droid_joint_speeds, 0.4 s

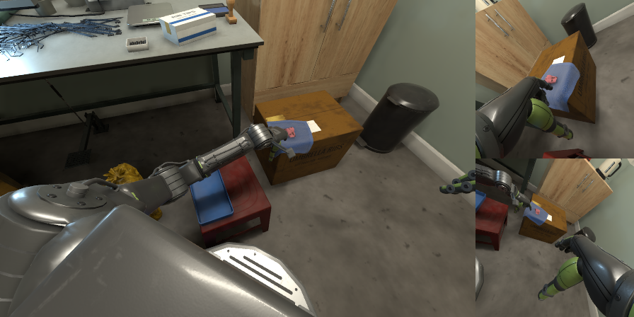R joints 100 85 -74 139 -89 75 -147, 343 -251 686, 0 1 -100, 91 41 0, 96, tips 15 -12 123, 21 106 124, 4 106 125, -13 107 122, -28 104 102. L joints 32 20 -39 85 14 -56 28, 595 117 393, 18 -4 -98, -97 19 -18, 69, tips 19 10 124, 15 -105 124, 6 -43 76, -10 -40 67, -22 -38 63. Torso joints 22. Camera 86 33 982, 53 28 -80, 46 -89 0

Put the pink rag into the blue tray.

[0.00, 0.00, 0.00, 0.00, 0.00, 0.00, 0.00, 0.00, 0.000, 0.000, 0.000, 0.000, 0.000, 0.000, 0.000, 0.000, 0.000, 0.000, 0.000, 0.000, 0.000, 0.000, 0.000, 0.00, -0.12, 0.15, -0.17, -0.06, 0.14, 0.21, 0.45, -0.004, -0.027, 0.003, 0.000, 0.030, 0.004, 0.000, 0.000, 0.000, 0.000, 0.000, -0.002, 0.001, -0.002, -0.006, 0.000]
